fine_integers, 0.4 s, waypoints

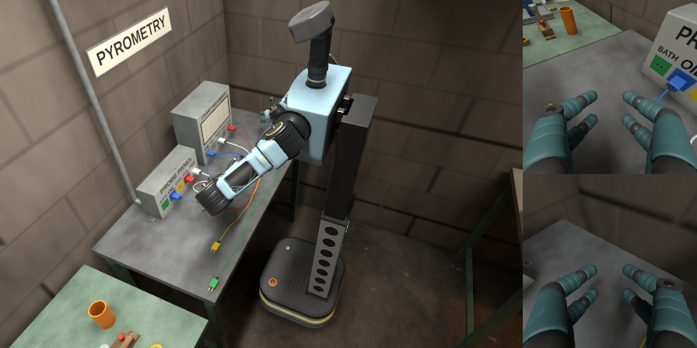R 382 -404 954, 48 -63 -61, -80 -60 -1, 33, tips 19 -24 131, 19 24 131, -19 25 131, -19 -25 131. L 384 267 953, 48 63 -61, 80 -60 2, 32, tips 19 24 131, 19 -24 131, -19 -25 131, -19 25 131. Base. Camera -180 979 1988, 29 -65 -70, -92 -40 -1
38240,-40376,95425,22396,-11366,11191,3255,1856,-2431,13101,1857,2444,13108,-1857,2473,13110,-1857,-2453,13131,38428,26688,95269,-22479,-11388,-11153,3223,1853,2420,13085,1857,-2423,13105,-1857,-2503,13082,-1857,2504,13100,0,0,0

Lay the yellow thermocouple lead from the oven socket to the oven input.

30095,-47522,92848,17811,-16034,8782,3222,1856,-2436,13098,1857,2449,13102,-1857,2488,13111,-1857,-2476,13136,30676,34961,92693,-17850,-15977,-8806,3190,1852,2425,13082,1857,-2428,13100,-1857,-2482,13081,-1857,2514,13111,-28,3,1
